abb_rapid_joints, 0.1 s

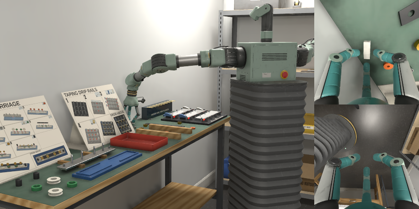R joints 105 53 -119 120 -112 86 -68, 406 -270 118, -6 0 -100, 27 -96 -2, 37, tips 0 -27 146, 23 14 147, -23 13 146. L joints 79 78 -107 63 -103 69 -161, 396 694 16, 7 10 -99, -60 -79 -12, 38, tips 0 27 146, 23 -14 146, -23 -13 146. Torso joints 437. Base. Camera -2028 1164 505, 95 -25 -16, -26 -97 0
T_ROB_R: MoveAbsJ [105.0,53.3,-119.2,119.6,-112.3,86.0,-67.7], vmax, fine, tool0;
T_ROB_R: g_MoveTo 37.0;
T_ROB_R: Set_thumb [0.0,-26.7,146.2];
T_ROB_R: Set_index [22.9,13.5,146.7];
T_ROB_R: Set_middle [-22.8,13.2,146.3];
T_ROB_L: MoveAbsJ [78.6,77.6,-107.0,63.0,-102.8,68.6,-160.6], vmax, fine, tool0;
T_ROB_L: g_MoveTo 37.6;
T_ROB_L: Set_thumb [0.0,26.9,146.3];
T_ROB_L: Set_index [23.0,-13.7,146.3];
T_ROB_L: Set_middle [-23.0,-13.4,146.2];
Set_torso [436.6];
Set_base [0.0,0.0,0.0];

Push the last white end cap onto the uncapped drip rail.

T_ROB_R: g_MoveTo 37.3;
T_ROB_R: Set_thumb [0.0,-26.1,146.3];
T_ROB_R: Set_index [23.0,13.6,146.6];
T_ROB_R: Set_middle [-22.5,13.1,146.6];
T_ROB_L: MoveAbsJ [77.3,77.1,-106.9,62.2,-101.6,67.2,-160.6], vmax, fine, tool0;
T_ROB_L: g_MoveTo 37.9;
T_ROB_L: Set_thumb [0.0,26.9,146.2];
T_ROB_L: Set_index [22.2,-13.1,146.3];
T_ROB_L: Set_middle [-23.3,-13.5,146.3];
